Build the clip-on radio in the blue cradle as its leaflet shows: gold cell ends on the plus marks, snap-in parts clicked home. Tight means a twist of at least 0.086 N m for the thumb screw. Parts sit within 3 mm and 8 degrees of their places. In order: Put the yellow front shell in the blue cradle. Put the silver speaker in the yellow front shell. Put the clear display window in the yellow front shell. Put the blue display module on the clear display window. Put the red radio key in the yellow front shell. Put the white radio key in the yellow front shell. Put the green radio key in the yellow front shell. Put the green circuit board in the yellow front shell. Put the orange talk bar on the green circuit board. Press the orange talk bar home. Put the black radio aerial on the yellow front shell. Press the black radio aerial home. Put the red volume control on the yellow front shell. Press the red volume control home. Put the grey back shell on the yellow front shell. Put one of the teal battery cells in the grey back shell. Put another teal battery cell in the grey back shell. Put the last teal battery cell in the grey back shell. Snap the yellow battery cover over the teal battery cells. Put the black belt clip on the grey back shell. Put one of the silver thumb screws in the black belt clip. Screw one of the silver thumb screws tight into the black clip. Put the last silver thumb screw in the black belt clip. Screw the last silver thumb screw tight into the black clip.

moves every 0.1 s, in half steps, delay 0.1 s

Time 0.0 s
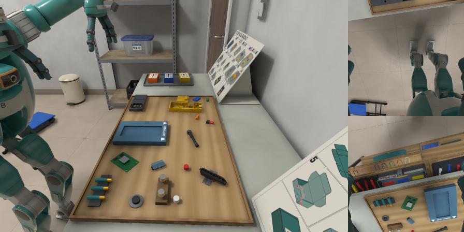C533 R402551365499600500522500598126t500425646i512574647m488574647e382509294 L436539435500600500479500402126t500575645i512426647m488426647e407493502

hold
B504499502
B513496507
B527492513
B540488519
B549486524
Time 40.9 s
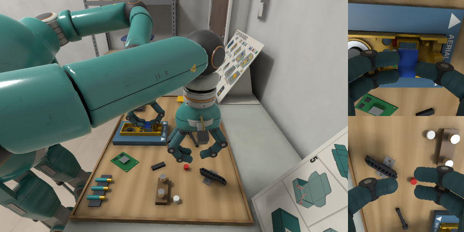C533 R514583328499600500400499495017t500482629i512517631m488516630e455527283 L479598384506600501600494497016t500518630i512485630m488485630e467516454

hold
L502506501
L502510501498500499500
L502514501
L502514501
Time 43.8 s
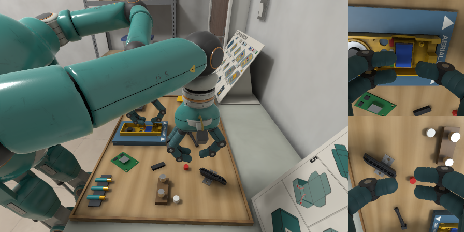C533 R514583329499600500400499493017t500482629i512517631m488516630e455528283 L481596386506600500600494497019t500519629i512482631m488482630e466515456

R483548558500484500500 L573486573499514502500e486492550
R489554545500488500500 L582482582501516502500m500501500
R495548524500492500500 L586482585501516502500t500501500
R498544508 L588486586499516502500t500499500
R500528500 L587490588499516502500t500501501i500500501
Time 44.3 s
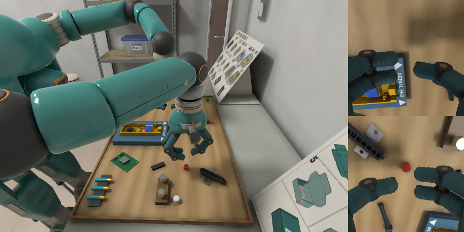C533 R510594341499600500402499481017t500482629i512517631m488516630e457534289 L497592403504600500599496486016t500517629i512484630m488483630e463514468

R500512500 L585496587501516502500
R500504500 L587506588502516501500
L586516585502516501500
L586526585502516501500
L584530585502516501500
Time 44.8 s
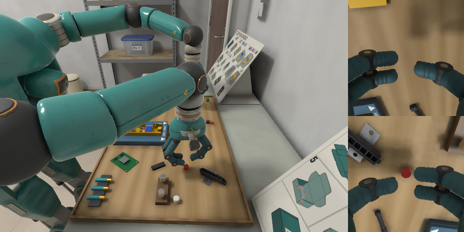C533 R510599342499600500402499480017t500482629i512517631m488516630e457536289 L523592429501600500595499470017t500518629i512484631m488483630e462520471

L571526571502514501500
L559520556500512500500
L545514540501508498500
L526510524502504499500
L513504512
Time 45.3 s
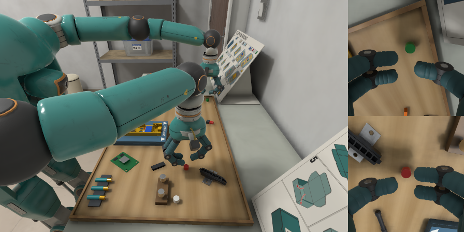C533 R510599342499600500402499480017t500482629i512517631m488516630e457536289 L539598447500600500592500460017t500518629i512484631m488483630e467530458

L505502504501502498500
hold
hold
R500510500
R500520500
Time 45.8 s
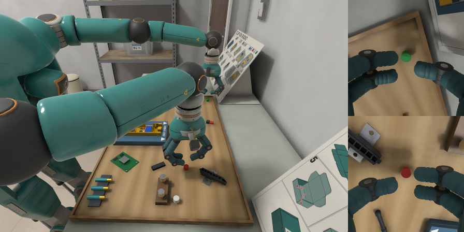C533 R510599342499600500402499480017t500482629i512517631m488516630e457536289 L541599449501600501591500458017t500518629i512484631m488483630e467532455

R500524500
R500524500
R500524500
R500522500
R500516500
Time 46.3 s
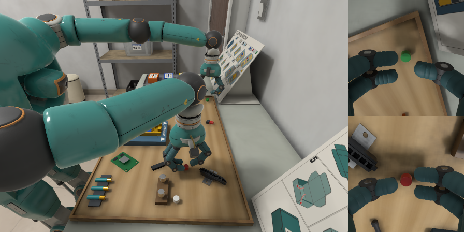C533 R510605342499600500402499480017t500482629i512517631m488516630e457539289 L542599449501600501591500458017t500518629i512484631m488483630e467531455

R502510501
hold
R500502500
hold
hold
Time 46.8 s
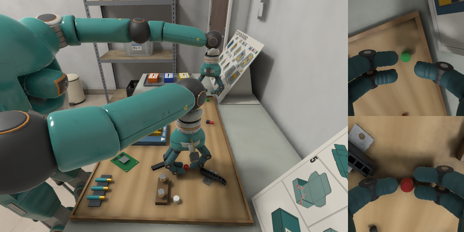C533 R510608342499600500402499480017t500482629i512517631m488516630e457540290 L542599449501600501591500458017t500518629i512484631m488483630e467531455

Rt500504500i500495500m500496500
Rt500505500
Ri500495500m500495501
Rt500504500i500495500m500495500
Rt500499500i500495500m500500501
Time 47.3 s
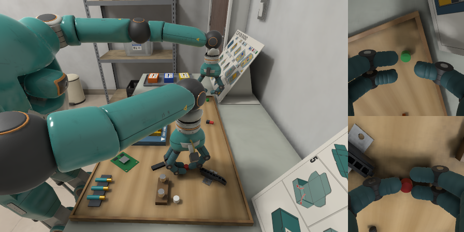C533 R510608342499600500402499480009t500486630i512512631m488513631e457541289 L542599449501600501591500458017t500518629i512484631m488483630e467531455

Ri500495500m500501500
Ri500494499m500501499
Rt500502499i500499499m500497499
Rt500503499
hold
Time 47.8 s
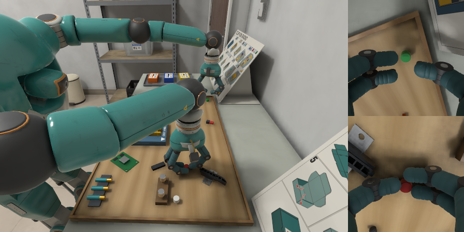C533 R510608342499600500402499480006t500486629i512506630m488512631e457540289 L542599449501600501591500458017t500518629i512484631m488483630e467532455

Rm500497499
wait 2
R500498500
R500494500
R497484503
R491476510e502482499
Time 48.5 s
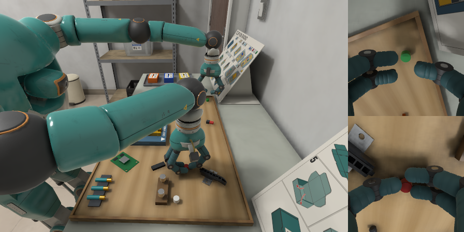C533 R510607342499600500402499480006t500486630i512507630m488512631e457540289 L542599449501600501591500458017t500518629i512484631m488483630e467532455

R477468529500496500500
R459466549500494500500
R440468570500492500500
R427476585499492502500
R424486590501490502500
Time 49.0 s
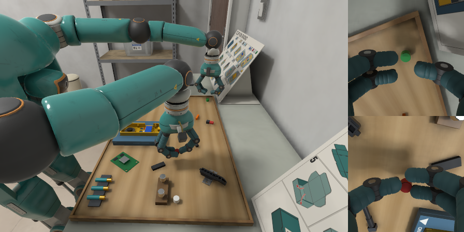C533 R502599352500600500403500476006t500486630i512507630m488512631e458536290 L542599449501600501591500458017t500518629i512484631m488483630e467531455

R423494592502490501500
R424500590500490500500e519500551
R424502590500490500500
R433502581499490502500
R446500565499492502500
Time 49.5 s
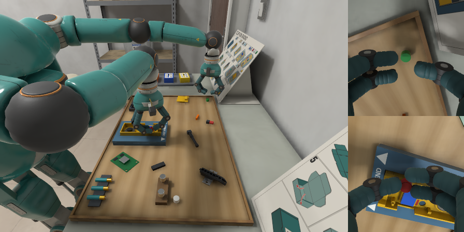C533 R481597376500600500406500467006t500486630i512507630m488512631e463537303 L542599449501600501591500458017t500518629i512484631m488483630e467532456

R464502544502496501500 L500500500
R481502524502498501500
hold
hold
hold
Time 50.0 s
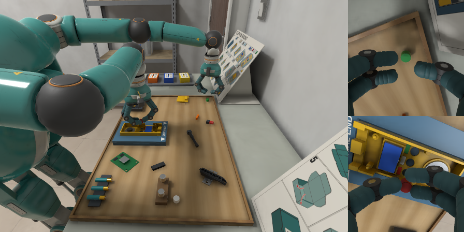C533 R472597387499600500407499463006t500486630i512507630m488512631e464538312 L542599449501600501591500458017t500518629i512484631m488483630e467531456

R500506500
R500512500
R500514500
R500514500
R500514500
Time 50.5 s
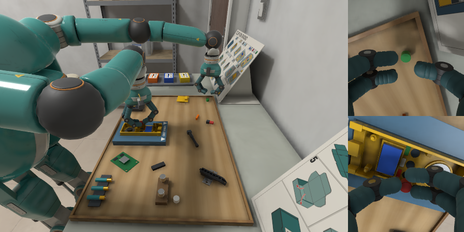C533 R472599386499600500407499463006t500486630i512507630m488512631e464539311 L542599449501600501591500458017t500518629i512484631m488483630e467531456

R500512500
R500508500
R500506500
hold
hold
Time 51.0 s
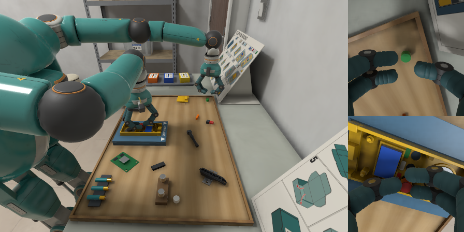C533 R472602387499600500407499463006t500486630i512507630m488512631e464540312 L542599449501600501591500458017t500518629i512484631m488483630e467531456

hold
Rt500501499m500498499
Rt500500501m500499500
Rt500498500i500502500m500502500
Rt500497500i500503500m500503500
Rt500495499i500505500m500505500
Rt500497500i500507501m500503500
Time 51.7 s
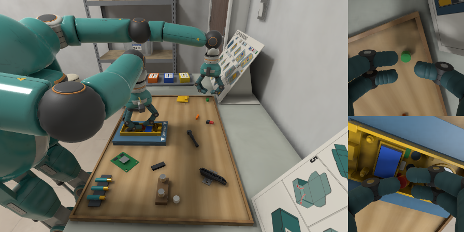C533 R472602387499600500407499463010t500484630i512509630m488514631e464541312 L542599449501600501591500458017t500518629i512484631m488483630e467531456

Rt500499500
Ri500504500
R500498500
R500494500
R500484500i500501500
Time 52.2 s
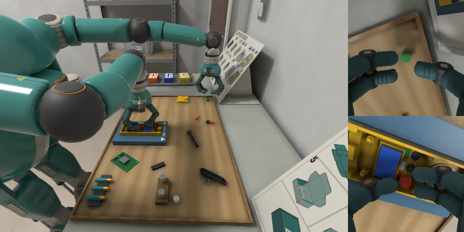C533 R472602387499600500407499463016t500482630i512515630m488516631e464541312 L542599449501600501591500458017t500518629i512484631m488483630e467531456

R500472500
R500470500
R500478500
R500490500
R500496500
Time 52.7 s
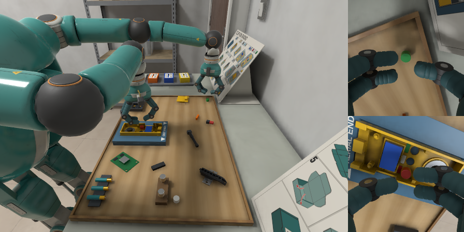C533 R472596387499600500407499463016t500483630i512516630m488516631e464537311 L542599449501600501591500458017t500518629i512484631m488483630e467531456

hold
hold
hold
R502500494500506500500
R506498485500514500500
R514494465500534500500
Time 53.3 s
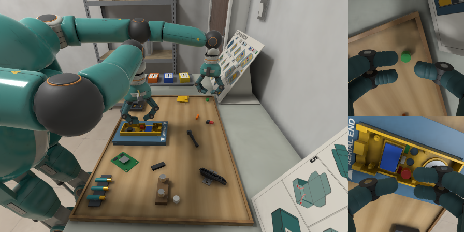C533 R472596386499600500406499466016t500483630i512516630m488516631e464537311 L542599449501600501591500458017t500518629i512484631m488483630e467531456

R523490442500556500500
R533486422500576500500
R538484411500586500500e479484427
R540484405500592500500
R539486407499592502500
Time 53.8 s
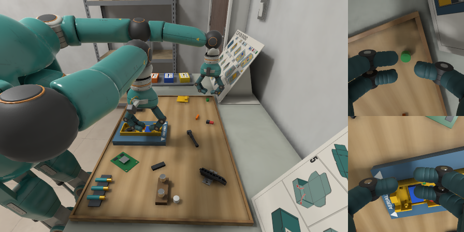C533 R480592367500600500404500528016t500483630i512516630m488516631e461535296 L542599449501600501591500458017t500518629i512484631m488483630e467531456

R540490405499592502500
R540496405500592500500
R539506407500592500500
R542516406498594499500
R542526406498592499500e470500458
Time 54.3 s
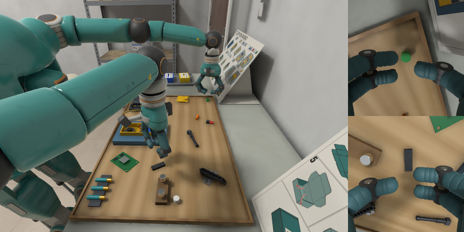C533 R491592342499600500460499591016t500483630i512516630m488516631e452534279 L542599449501600501591500458017t500518629i512484631m488483630e467531456

R539530409500590500500e471502463
R534528418500580500500e475506470
R528522431500566500500e483506480
R519514456500544500500
R511506478500522500500
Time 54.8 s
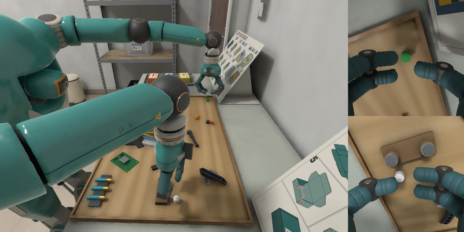C533 R501599320499600500531500595016t500483630i512516630m488516631e446535270 L542599449501600501591500458017t500518629i512484631m488483630e467532456

R502504492498508499500
R501500498
hold
hold
R499510502
R499518502
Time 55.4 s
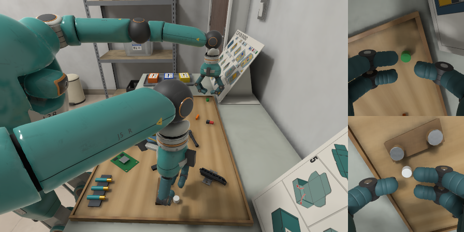C533 R502599318499600500537501593016t500483630i512516630m488516631e445535270 L542599449501600501591500458017t500518629i512484631m488483630e467532455

R499524502
R500526500
R500526500
R500520500
R500516500
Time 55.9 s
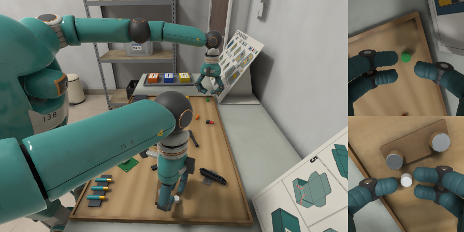C533 R501605319499600500537501593016t500483630i512516630m488516631e445538270 L542599449501600501591500458017t500518629i512484631m488483630e467531455

R500510500
R500506500
hold
hold
hold
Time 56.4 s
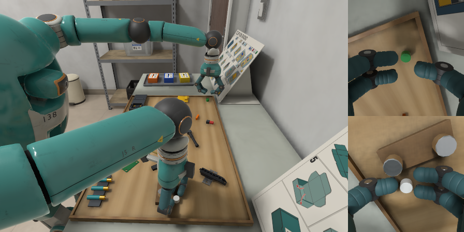C533 R501608319499600500537501593016t500483630i512516630m488516631e445540270 L542599449501600501591500458017t500518629i512484631m488483630e467531455

Rt500505499i500495500m500494499
Rt500505499
Rt500505500i500495500
Rt500499500i500495500m500499500
Ri500495500
Ri500495500
